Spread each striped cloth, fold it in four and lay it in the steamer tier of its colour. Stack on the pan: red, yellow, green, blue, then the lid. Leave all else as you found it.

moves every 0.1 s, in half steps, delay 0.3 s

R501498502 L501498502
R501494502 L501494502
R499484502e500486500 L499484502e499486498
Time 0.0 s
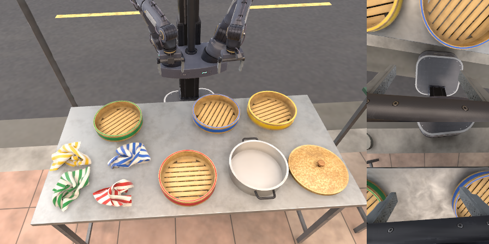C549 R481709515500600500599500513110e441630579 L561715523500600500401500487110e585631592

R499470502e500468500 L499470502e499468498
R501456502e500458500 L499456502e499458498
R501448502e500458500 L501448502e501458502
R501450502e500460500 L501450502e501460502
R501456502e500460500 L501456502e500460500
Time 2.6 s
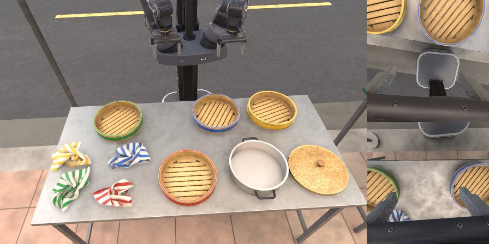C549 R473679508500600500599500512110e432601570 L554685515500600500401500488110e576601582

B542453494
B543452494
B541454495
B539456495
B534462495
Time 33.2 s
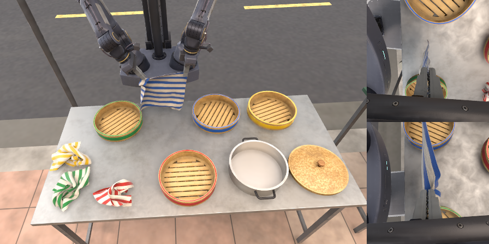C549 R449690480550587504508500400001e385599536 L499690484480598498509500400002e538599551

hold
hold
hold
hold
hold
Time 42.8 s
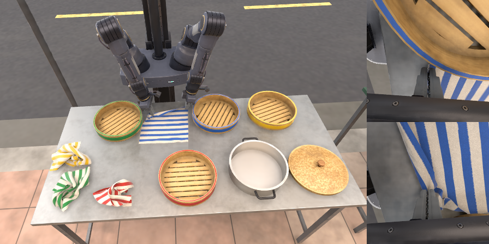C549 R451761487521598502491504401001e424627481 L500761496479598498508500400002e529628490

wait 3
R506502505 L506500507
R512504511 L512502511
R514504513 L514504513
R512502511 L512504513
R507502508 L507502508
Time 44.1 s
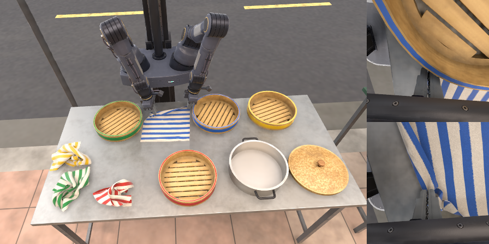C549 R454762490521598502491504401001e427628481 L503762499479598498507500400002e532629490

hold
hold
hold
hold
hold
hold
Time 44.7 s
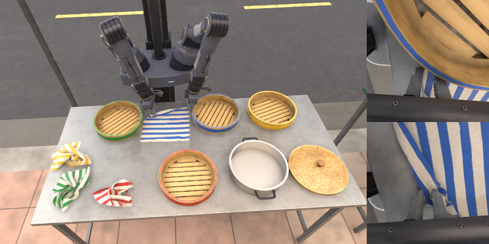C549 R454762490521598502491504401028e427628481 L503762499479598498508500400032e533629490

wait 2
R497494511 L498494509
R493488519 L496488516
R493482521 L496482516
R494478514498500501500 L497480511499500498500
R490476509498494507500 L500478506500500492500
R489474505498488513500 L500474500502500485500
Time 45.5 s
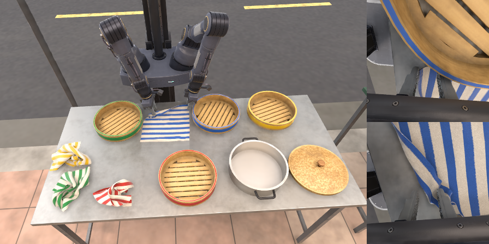C549 R453760492520598502491504401031e426626483 L503760501479598498507500400032e532627491

R489470505497484518500 L498470501503500480500
R488466503495484518500 L498468501501500481500
R488462501497486518500 L497462497501498481500
R490462501497486518500 L496462495501498483500
R492476500497492511500 L497476497501500489500
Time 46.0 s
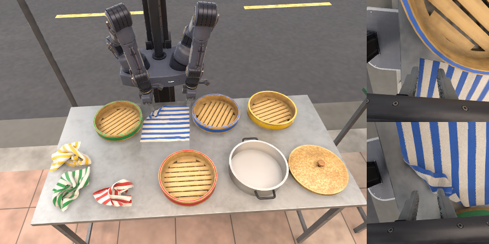C549 R451753494510599501500501400031e437616497 L502754501490600500507500400032e514616498

R498492501499498504500 L500492500
R500500500
hold
hold
hold
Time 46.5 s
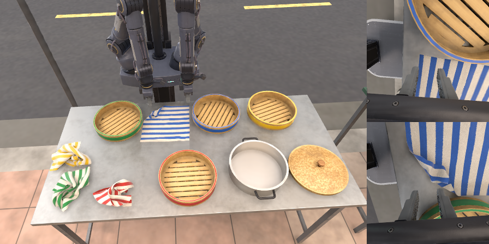C549 R449747494500600500507500400031e443611508 L502747500500600500508500400032e502611506

hold
L499500502
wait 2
R517506474500500500490e503512482
R535514448500502500479
R537520441500504500500 L501498502
R534522451500504500468
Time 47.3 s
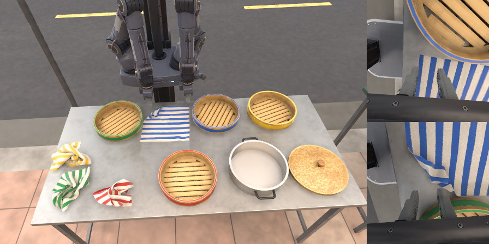C549 R451748492500600500507500400031e444612506 L502747501500600500508500400032e502611506

R526522461500504500500
R523526471499504498500
R519534478
R514540483
R509538489
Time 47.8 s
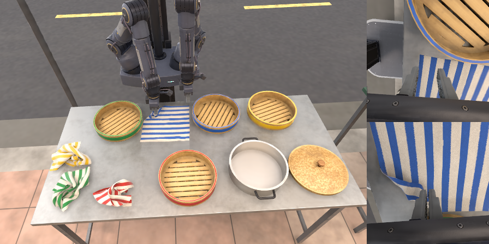C549 R459754479500600500504500400000e449620499 L502747501500600500508500400032e502611506

R505532494
R497520503
R487508514
R479500523
R477500528
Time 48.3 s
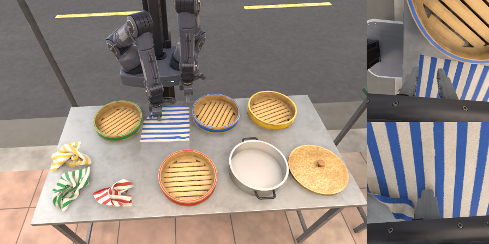C549 R461763476500600500503500400000e453629493 L502747501500600500508500400032e502611506

R477500528
R477498528
R475498528
R473500531
R472500533
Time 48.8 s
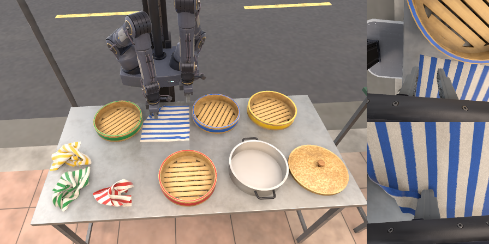C549 R456764482501600500504500400000e451628493 L502747501500600500508500400032e502611506

R472498533
R472498531
R472500531
R473500531
R477498528
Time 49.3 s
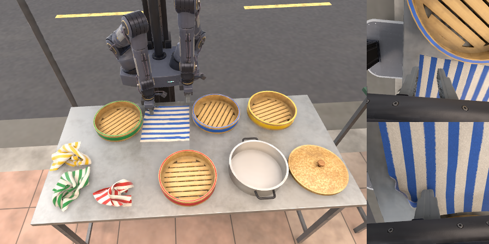C549 R448764491501600500504500400000e447627491 L502747501500600500508500400032e502611506

R480498525
R485500519
R488500516
R491498511501500502510
R496492507
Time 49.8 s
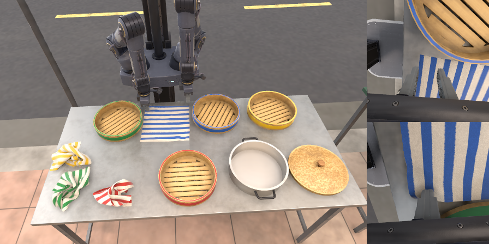C549 R442764498501600500503500400000e445627489 L502747501500600500508500400032e502611506

R499482504500500500519
R499470504
R499460504500500500516
R499452502
R499454502
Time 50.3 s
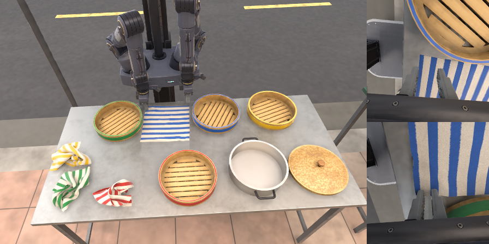C549 R441760499500600500504500400019e443624492 L502747501500600500508500400032e502611506

R499470502
R501490502
hold
hold
hold
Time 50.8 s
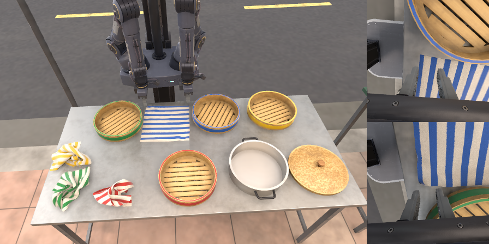C549 R441751500500600500504500400027e440614501 L502747501500600500508500400032e502611506

hold
R504510501500502500500 L494520502499504498497
R508522500498504501500 L488542501499510498494
R506528498498506501500 L487546500500510500500
R504526501 L492540500499510502500
R502526501499502498500 L497536503
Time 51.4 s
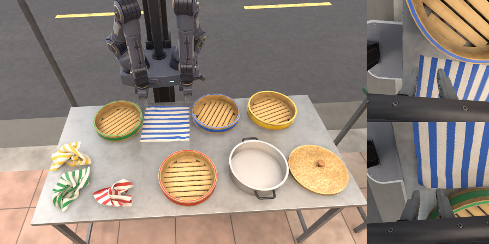C549 R442754499500600500502500400027e443617499 L501752501501600500504500400032e499615500

R501526502 L499532502
R501528502 L499528502e486532475
R500526500 L501522502e486526481
R499516502 L501512502e495514489
R499504502500500500500 Le501504498
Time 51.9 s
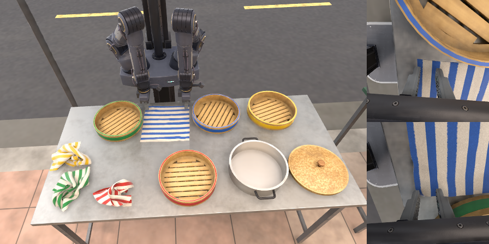C549 R443762499500600499500499400027e445625491 L500762501500600500500500400026e498626490

R501498502
R501498502500500500497
hold
hold
L500498500
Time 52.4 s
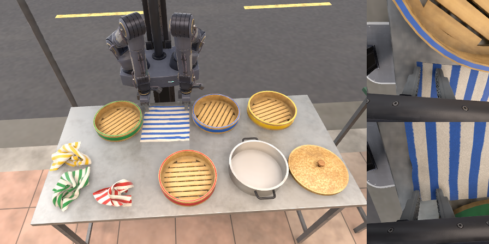C549 R443764499500600499500499400027e446627489 L500764501500600500500500400026e497628489

hold
R500498500 L500500500
L500500500
hold
hold
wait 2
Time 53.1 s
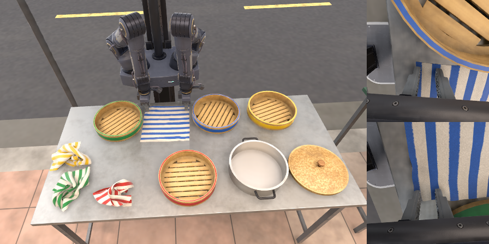C549 R443764499500600500500500400024e446627489 L500764500500600500500500400026e497628489

R499500502
R499502502 L501502502
R501504502 L501504502
R500504500 L498504501
L498502501
R499504502 L500502500
L501504502
hold
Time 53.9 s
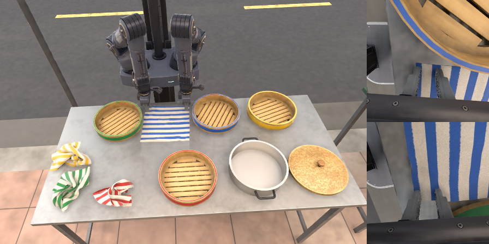C549 R443764499500600500500500400024e446628489 L500764500500600500500500400026e497629488

hold
hold
R499504502500500500496 L500504500499500498494
hold
R499502502 L500502500500500500500
R500502500500500500497
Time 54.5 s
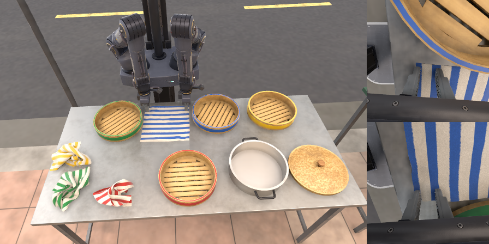C549 R443765499500600500500500400024e446628488 L500765500500600500500500400026e497629488

hold
L499504502
R501504502498500501497 L499504502500500500494
R501504502498500501497 L501502502
R500502500500500500497
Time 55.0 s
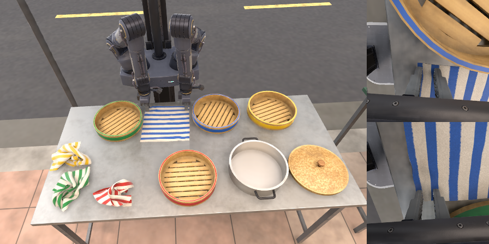C549 R443764499500600500500500400018e445628488 L500765500500600500500500400020e497629488

hold
R499504502
R499504502500500500496
R499502502500500500497 L500504500500500500495
hold
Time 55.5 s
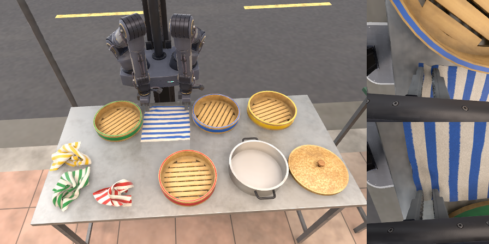C549 R443765499500600500500500400012e446628489 L500764500500600500500500400014e497629488

R500504500 L500502500500500500495
L501502502500500500497
hold
L499504502
L499504502499500498503
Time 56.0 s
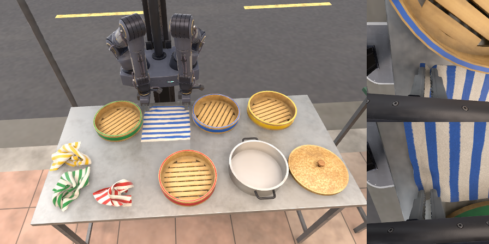C549 R443764499500600500500500400008e446628489 L500764500500600500500500400009e497629488

hold
L501502502500500500500
hold
hold
R500502500 L500504500
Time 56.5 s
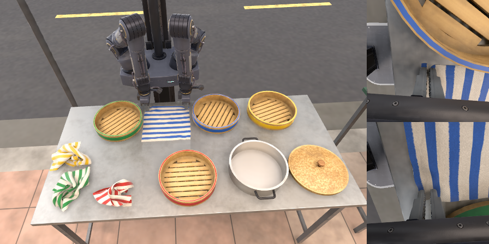C549 R443765499500600500500500400008e446628489 L500764500501600500500500400007e496629488

hold
hold
hold
R498504501
hold
hold
L501502502
hold
hold
L500504500
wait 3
L500502500
hold
hold
L501504502
R501502502
hold
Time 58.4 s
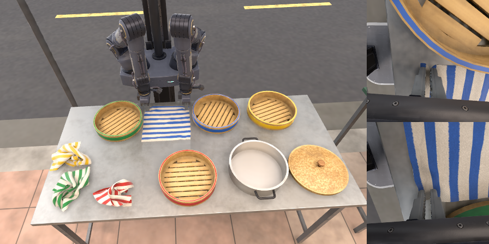C549 R442764499500600500500500400008e445628488 L500765500500600500500500400007e497629488

R500504500
L501502502
hold
hold
L498504501
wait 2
L501502502
hold
L501504502
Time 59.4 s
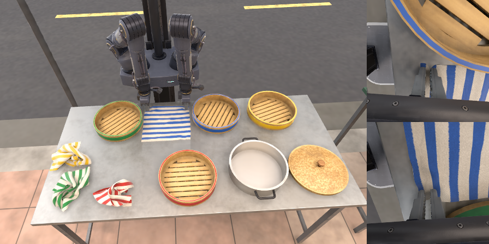C549 R443764499500600500500500400008e446628489 L500764500500600500500500400007e496629488

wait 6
L501502502
hold
hold
R499502502498500501495 L501504502500500500495
hold
R500504500
hold
L500502500
R499504502
hold
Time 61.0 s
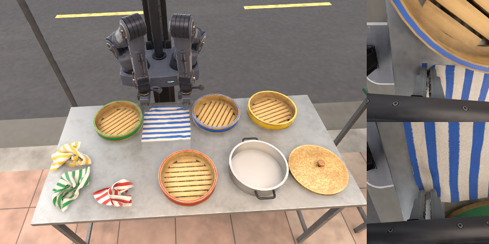C549 R443765499500600499500499400000e446628489 L500764500500600500500500400002e497629488

L501504502
hold
hold
hold
hold
L500502500
R499502502
hold
R499504502 L501504502
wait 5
L500502500
hold
hold
L501504502
hold
hold
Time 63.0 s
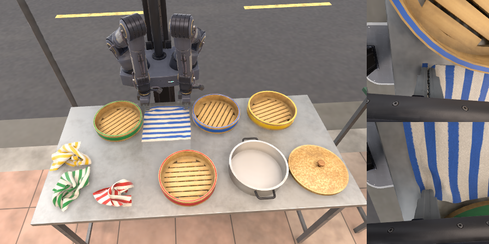C549 R443764499500600499500499400000e446628489 L500765500500600500500500400002e497629488

hold
hold
L501502502
hold
hold
R499502502 L501504502
hold
R499504502
hold
hold
L501502502
hold
hold
L501504502
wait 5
L501502502
hold
hold
L501504502
hold
hold
hold
hold
R500490500502500499500
R500480500502500499518
R499484498
R499496498501500502536
hold
R500500500
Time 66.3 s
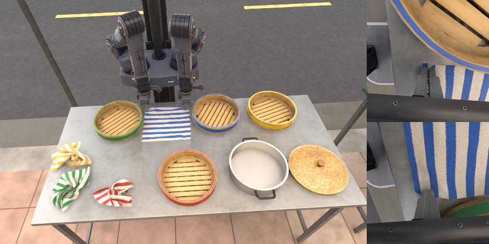C549 R442762499500600500500500400006e444625491 L500765500500600500500500400002e497629488

R498498501
hold
hold
hold
R506504500
